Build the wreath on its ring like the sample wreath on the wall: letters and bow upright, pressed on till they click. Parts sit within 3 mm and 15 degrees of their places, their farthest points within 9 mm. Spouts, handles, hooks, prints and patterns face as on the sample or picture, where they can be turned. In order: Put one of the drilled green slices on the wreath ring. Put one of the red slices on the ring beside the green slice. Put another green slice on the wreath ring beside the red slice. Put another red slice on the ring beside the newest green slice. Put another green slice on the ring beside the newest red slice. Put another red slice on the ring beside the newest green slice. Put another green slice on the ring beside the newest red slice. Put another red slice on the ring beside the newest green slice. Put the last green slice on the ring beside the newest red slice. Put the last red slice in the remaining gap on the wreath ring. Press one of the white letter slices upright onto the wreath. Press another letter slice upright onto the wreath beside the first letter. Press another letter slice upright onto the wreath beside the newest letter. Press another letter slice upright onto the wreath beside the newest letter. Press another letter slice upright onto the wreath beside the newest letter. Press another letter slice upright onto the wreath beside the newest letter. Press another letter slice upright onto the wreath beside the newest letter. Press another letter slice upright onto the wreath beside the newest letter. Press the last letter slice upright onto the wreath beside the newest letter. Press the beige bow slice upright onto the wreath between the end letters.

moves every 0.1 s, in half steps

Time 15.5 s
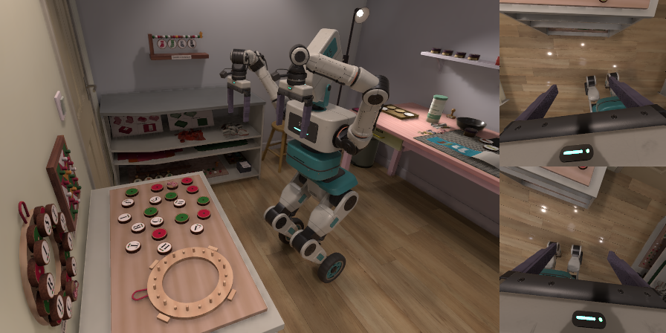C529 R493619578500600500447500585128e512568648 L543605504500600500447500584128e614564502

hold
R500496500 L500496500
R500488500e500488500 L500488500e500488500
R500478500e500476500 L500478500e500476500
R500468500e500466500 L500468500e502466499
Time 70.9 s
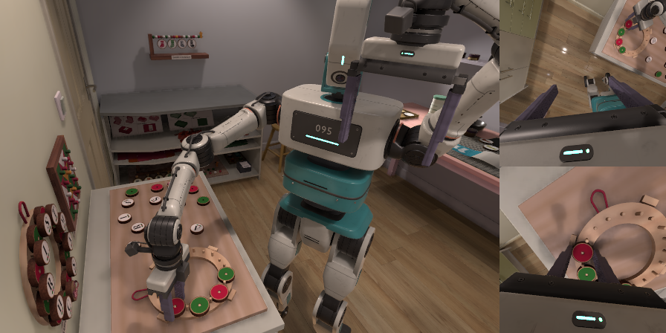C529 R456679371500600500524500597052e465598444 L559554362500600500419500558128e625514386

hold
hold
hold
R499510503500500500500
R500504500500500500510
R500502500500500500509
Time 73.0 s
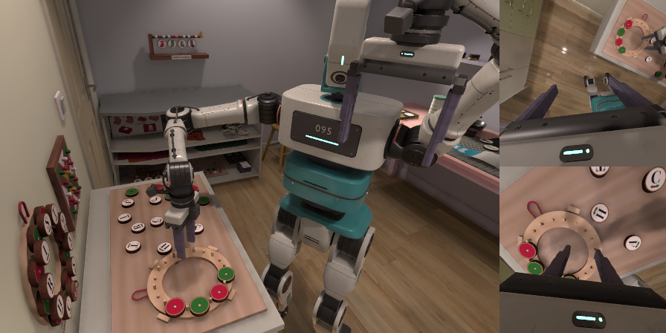C529 R458667416500600499524501597061e444591487 L559555362500600500419500558128e625514386

R502502608
R502502608
R502500608
R502500608
R504502608
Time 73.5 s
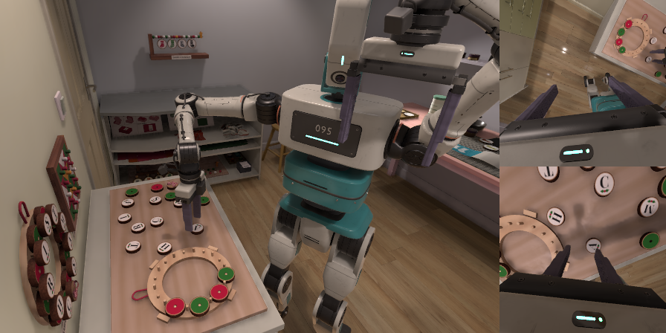C529 R458667445500600499524501597061e446588516 L559554362500600500419500558128e625514386

R503502606
R502500608
R501500607
R503504606
R503506606e573468586
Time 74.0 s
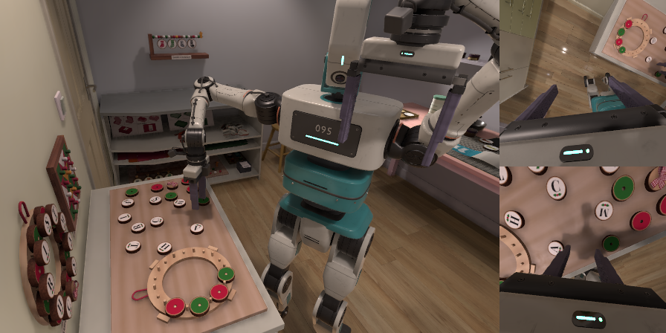C529 R459668475500600500524500597061e460579544 L559554362500600500419500558128e625514386

R503512595
R503518580
R501526561
R501530541
R500526524
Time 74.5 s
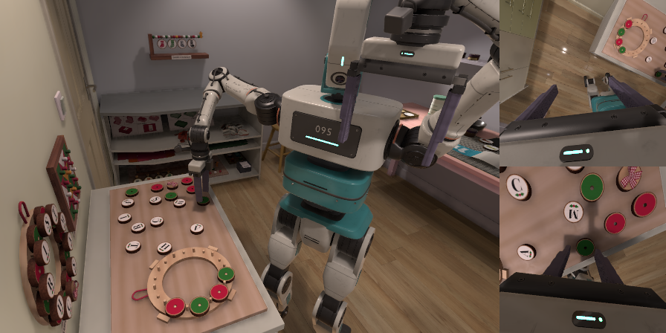C529 R460674492500600500524500597061e475572557 L559554362500600500419500558128e625514386

R499520513
hold
R501504502
R500500500
hold
R499502498
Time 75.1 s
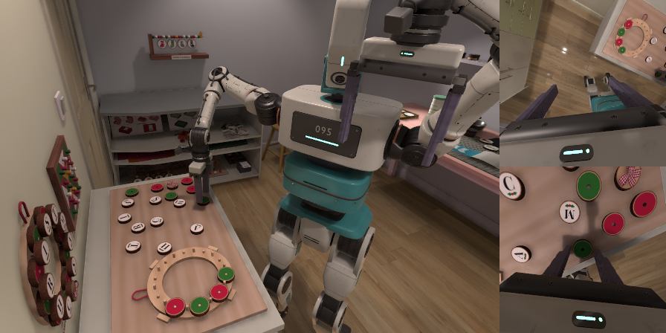C529 R460676493500600500524500597061e475572557 L559554362500600500419500558128e625514386

R499518498
R500532500
R500528500
R500516500
hold
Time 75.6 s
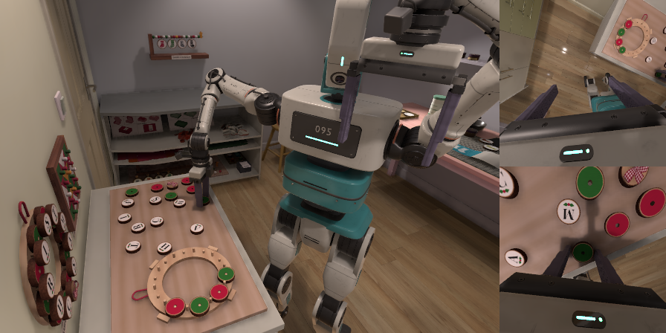C529 R459681493500600500524500597061e472573555 L559554362500600500419500558128e625514386

hold
R500500500500500500471
hold
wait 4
R500500500500500500490
R500500500500500500490
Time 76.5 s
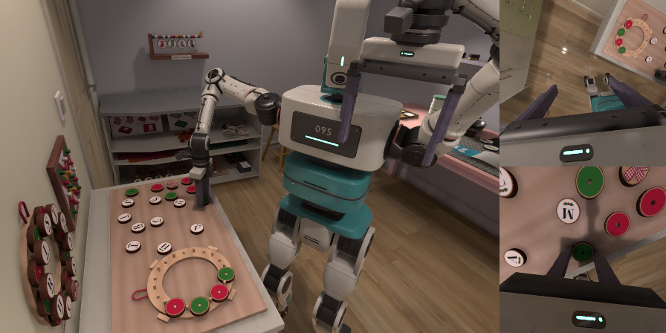C529 R460682493500600500524500597053e471573555 L559554362500600500419500558128e625514386

R500496500500500500490
R500482500
R498464496
R498448481500504500500e511504510
R495442463500508500500
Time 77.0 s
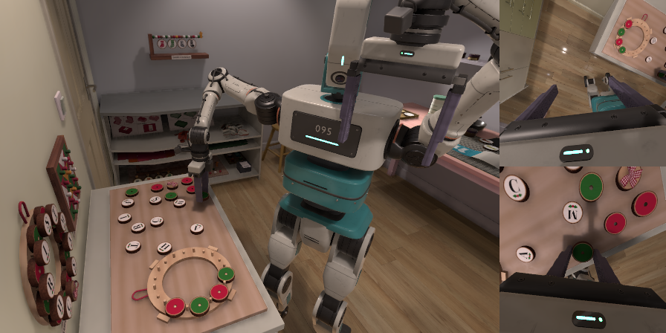C529 R459672490500600500526500596053e474573557 L559554362500600500419500558128e625514386

R490456434500512500500
R488476413500516500500
R484488400500516500500
R483494392500516500500
R484498389500516500500
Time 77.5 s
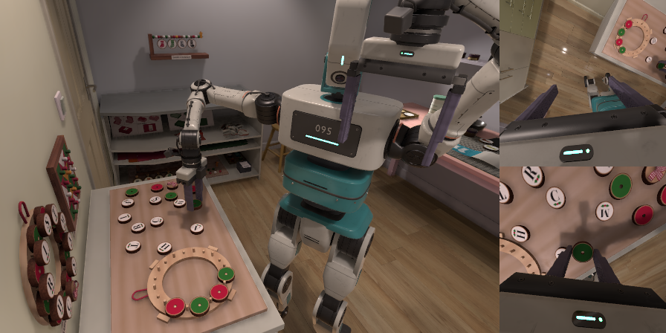C529 R455667465500600501540499592053e457581540 L559554362500600500419500558128e625514386

R484500389498516501500
R484500389498516501500
R484500389498514501500e463522396
R485500388498514501500e471512395
R484500389498516501500
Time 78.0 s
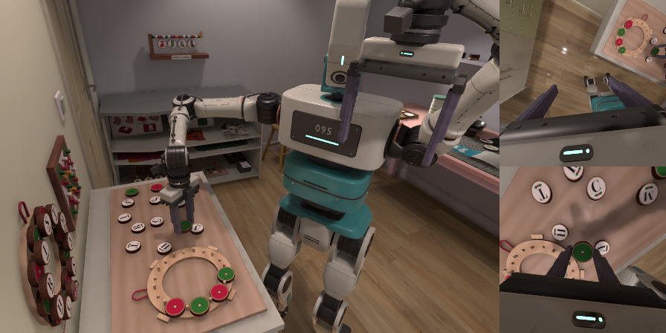C529 R451667434501600500553499585053e445588511 L559554362500600500419500558128e625514386

R484500391498516501500
R484500391498516501500
R484500389499516503500
R484500389499514503500
R484500389498514501500
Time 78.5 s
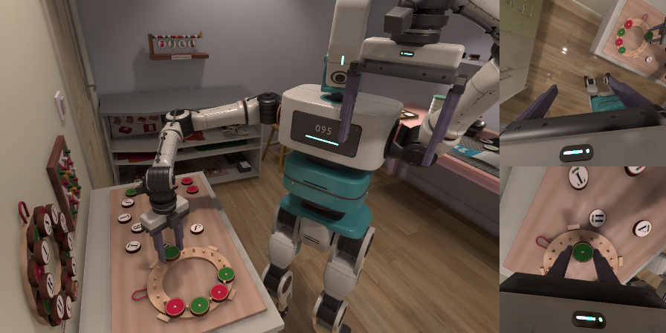C529 R447667404501600501565499576053e445592481 L559555362500600500419500558128e625514386

R483502392498516501500e530504399
R483506403499516503500e536500408
R485510417497514503500e537504416
R488514439497512503500e532504438
R490516458498510501500
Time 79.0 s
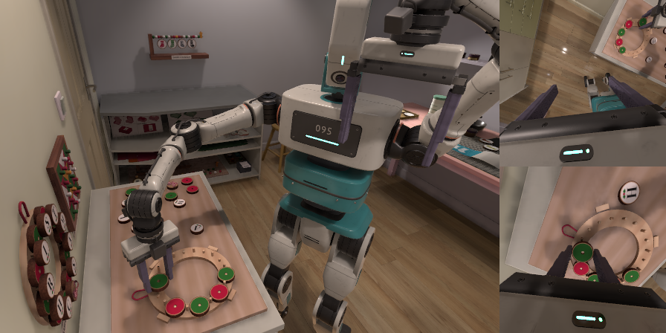C529 R444670382500600500575500566053e455593456 L559555362500600500419500558128e625514386

R493518475498506501500
R497518488
R498516496
R497512499
R500506500
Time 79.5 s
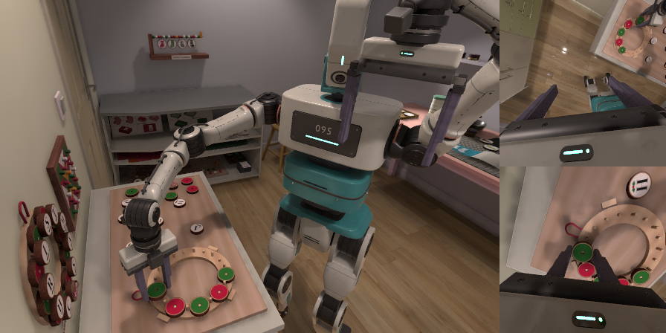C529 R443674379500600500576500565053e458595452 L559554362500600500419500558128e625514386

hold
hold
hold
R500510500
R500518500
R500518500
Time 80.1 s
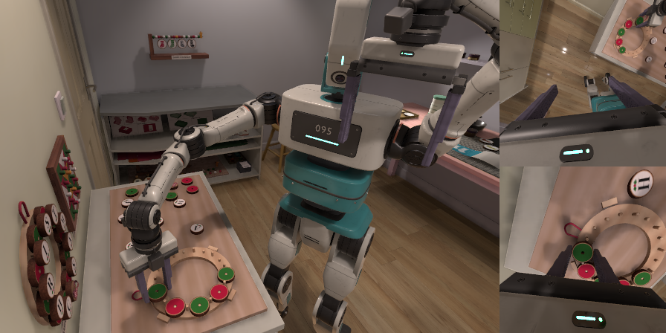C529 R443675379500600500576500565053e458596452 L559555362500600500419500558128e625514386

R500512500
R500510500500502500500
R501510502
R501514502
R499518503
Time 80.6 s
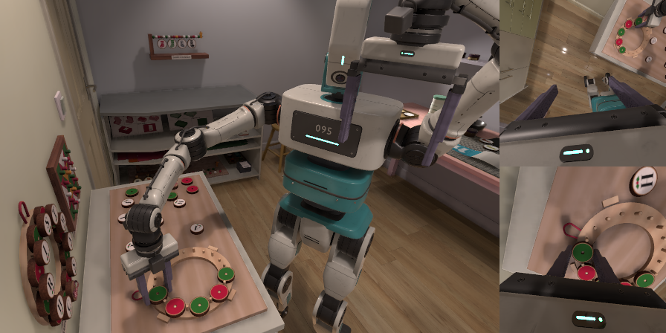C529 R443678379500600499577500564053e459597452 L559554362500600500419500558128e625514386

R499518503
R500518504
hold
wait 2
R501510502
R500504500502500499510
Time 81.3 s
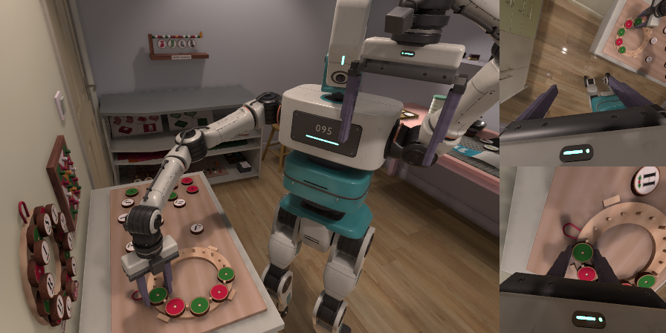C529 R443679379500600499576500564053e459598452 L559554362500600500419500558128e625514386

R500502500502500499508
hold
hold
hold
hold
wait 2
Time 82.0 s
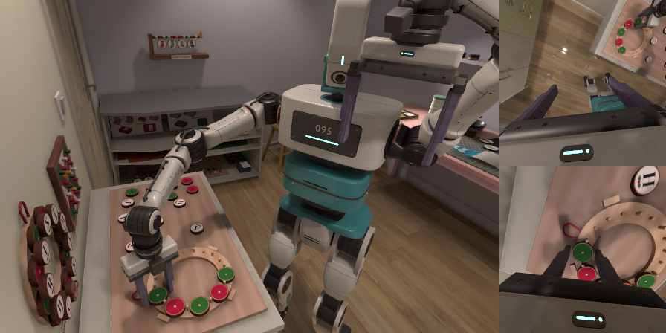C529 R443679379501600500576500564061e459598451 L559554362500600500419500558128e625514386

R498496501
R498480501
R499464503
R501456517
R502456539
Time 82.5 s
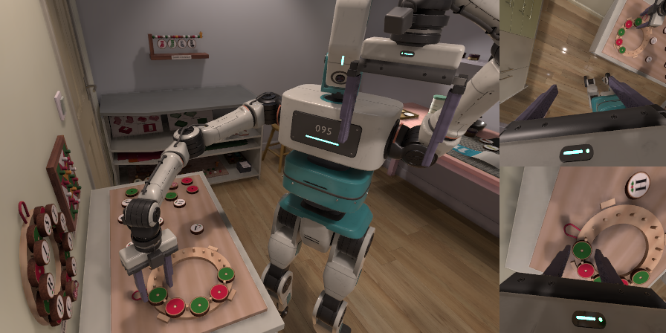C529 R443673381500600500576500564061e457595454 L559555362500600500419500558128e625514386

R500466564e457482571
R500480583500500500500e456484587
R502492598e460492603
R503498606e467492604
R502500608
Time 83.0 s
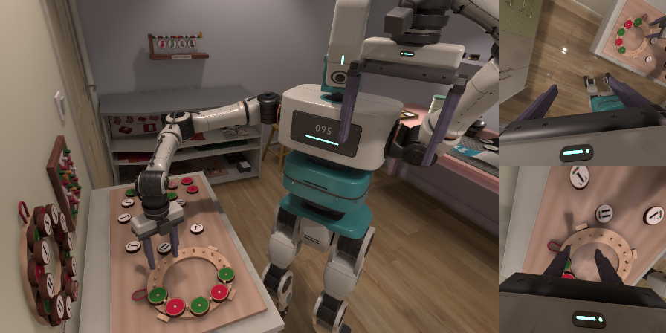C529 R443667404499600499576501564061e446592479 L559555362500600500419500558128e625514386

R502500608
R504502608
R502502608
R502502608
R502502608
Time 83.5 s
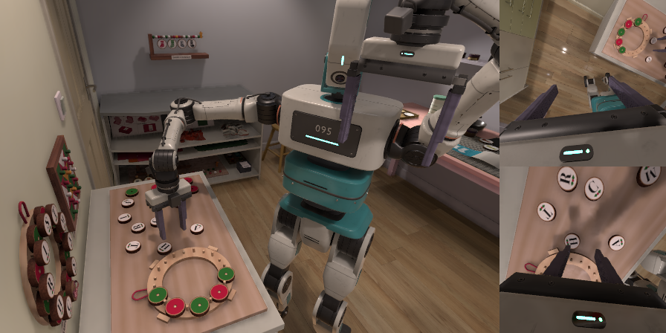C529 R444667433500600499576501564061e445589508 L559554362500600500419500558128e625514386

R502502608
R501500607
R501500607
R501500607
R502500608
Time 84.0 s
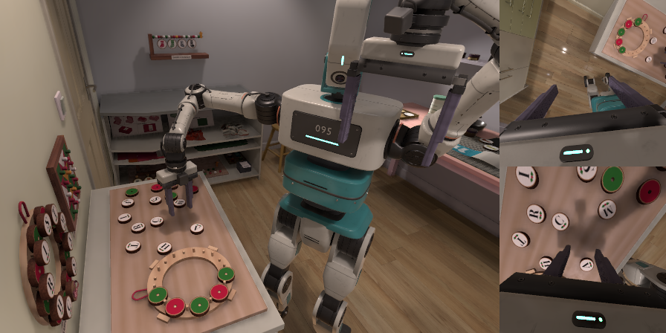C529 R444667463500600499576501564061e454583535 L559555362500600500419500558128e625514386

R503500606
R503502606e565472578
R501502607
R501502607
R503506606
